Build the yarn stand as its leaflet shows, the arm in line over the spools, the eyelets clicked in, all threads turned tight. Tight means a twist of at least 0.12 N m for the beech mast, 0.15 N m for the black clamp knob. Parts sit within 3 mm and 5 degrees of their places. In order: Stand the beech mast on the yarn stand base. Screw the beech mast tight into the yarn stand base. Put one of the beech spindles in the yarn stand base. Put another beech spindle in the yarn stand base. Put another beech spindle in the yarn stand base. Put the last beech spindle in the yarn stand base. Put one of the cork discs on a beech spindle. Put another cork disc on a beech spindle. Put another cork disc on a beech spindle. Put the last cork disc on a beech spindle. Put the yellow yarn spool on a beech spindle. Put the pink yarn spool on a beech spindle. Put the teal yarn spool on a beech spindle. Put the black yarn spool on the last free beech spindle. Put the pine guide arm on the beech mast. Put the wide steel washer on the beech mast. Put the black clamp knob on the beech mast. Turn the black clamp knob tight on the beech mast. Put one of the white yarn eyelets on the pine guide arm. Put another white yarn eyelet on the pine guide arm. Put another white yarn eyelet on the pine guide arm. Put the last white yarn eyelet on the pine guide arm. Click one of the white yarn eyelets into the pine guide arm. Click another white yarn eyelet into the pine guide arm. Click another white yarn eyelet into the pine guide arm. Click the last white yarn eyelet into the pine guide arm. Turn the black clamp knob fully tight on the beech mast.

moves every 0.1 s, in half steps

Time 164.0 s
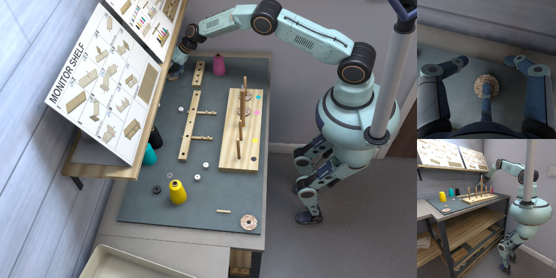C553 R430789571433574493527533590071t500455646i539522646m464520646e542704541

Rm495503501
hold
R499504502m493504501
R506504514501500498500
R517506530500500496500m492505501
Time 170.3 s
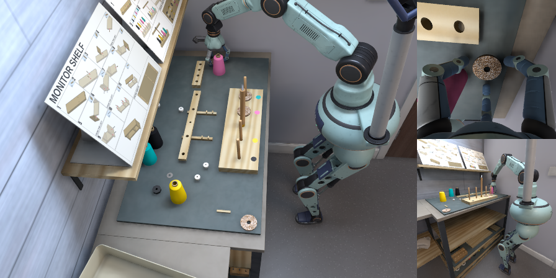C553 R490795594500600500555500583071t500456647i538522647m462522647e552692549

hold
hold
hold
Rt500506500i495497500m505497500
Rt500512500i490494500m511494500
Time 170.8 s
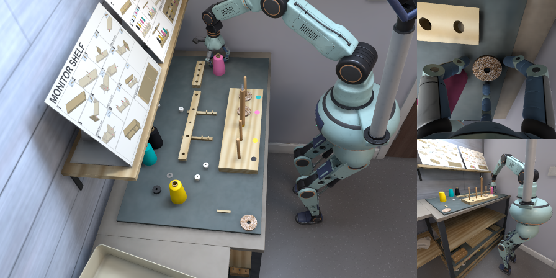C553 R490796594500600500555500583070t500457647i537522647m462522647e552692549

Rt500512500i490494500
Rt500512500i490494500m511494500
Rt500505500i496497500m505497500
Rt500504498i494496498m507496497
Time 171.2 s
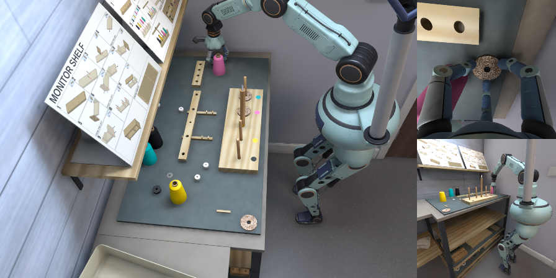C553 R490796594499600500555500583046t500470647i527516647m472516647e552691549

R500502500
R500488500t500507498i492495497m509495497
R500468500i491495497m508495498
R502438496t500507499i490495497m509495498
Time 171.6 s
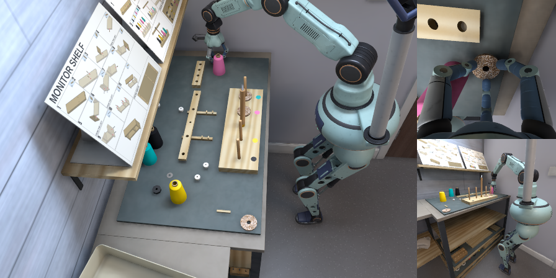C553 R490791594500600500555500583040t500472646i525514646m476514646e553690548

R505412489t500508498m510494497
R510400480498498499500t500509497i488494496m511494496
R512398470t500510496i487493495m512493495
R512402461496496498500t500511496m513492494
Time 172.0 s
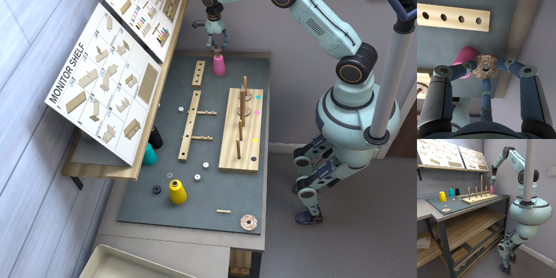C553 R492769589500600500554501584040t500472646i525514646m476514646e558678543

R513400451496494498500t500512496i485492494m515492494
R514408443496494498500t500512495i484491493m516491493
R516412434496494498500t500513495i483490493
R517422428496494498500t500514495i482490492m518490492
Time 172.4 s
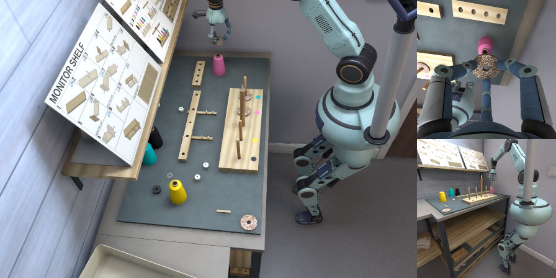C553 R495749576500600497550502587040t500473646i525514646m476514646e566666534

R515424423496494498500t500515494i481489491m519489491
R516430417496492500500t500516493i480489490m520489490
R516436412496490500500t500517493i479488490m521488490
R516444410496492500500
